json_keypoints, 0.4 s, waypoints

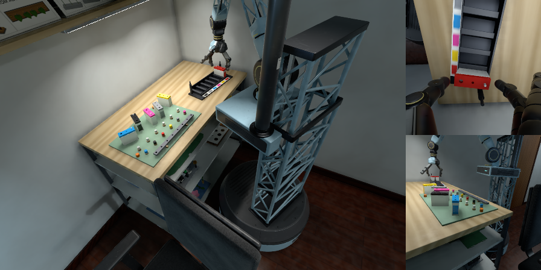R 640 -188 919, 1 0 -100, 96 28 1, 101, tips 0 -65 176, 30 124 158, 0 59 178, -30 124 158. Base. Camera -406 684 1606, 60 -38 -70, -61 -79 -9
{"arm": {"points": [638.4, -188.9, 1039.5, 581.9, -205.6, 918.7, 697.7, -171.2, 920.2], "thumb": [0.0, -65.1, 176.3], "index": [30.3, 123.9, 157.7], "middle": [0.0, 59.1, 178.2], "ring": [-30.3, 123.9, 157.7]}, "base": [0.0, 0.0, 0.000]}

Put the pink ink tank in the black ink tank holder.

{"arm": {"points": [628.6, -115.6, 1075.4, 589.4, -151.7, 954.9, 670.1, -79.0, 955.9], "thumb": [0.0, -62.1, 176.2], "index": [30.3, 125.2, 156.4], "middle": [0.0, 59.7, 178.2], "ring": [-30.3, 125.2, 156.4]}}
